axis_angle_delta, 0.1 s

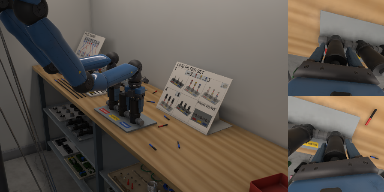R 580 -106 88, 0 0 -100, 42 -91 0, 60. L 578 114 88, 0 0 -100, 2 -100 0, 68. Base. Camera -235 -1323 711, 54 76 -35, 81 -58 0

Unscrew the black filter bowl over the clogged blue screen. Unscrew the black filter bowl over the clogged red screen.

right position: 0.0 0.0 0.0; rotation: 0.30 -0.95 0.08 0.1; gripper: 3.7
left position: 0.0 0.0 0.0; rotation: 0.06 -1.00 -0.05 0.1; gripper: 3.7
base: 0.0 0.0 0.0
